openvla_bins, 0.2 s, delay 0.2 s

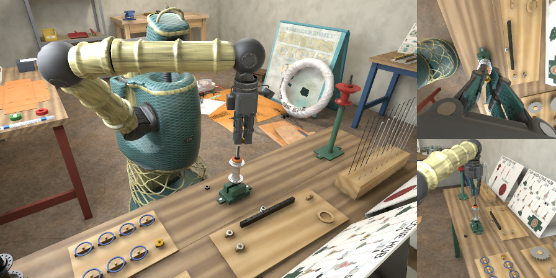R 100 -7 762, 1 86 52, 3 52 -86, 10. Base. Camera 622, 0 -85 -52

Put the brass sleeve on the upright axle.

125 129 129 128 128 128 15 128 128 128
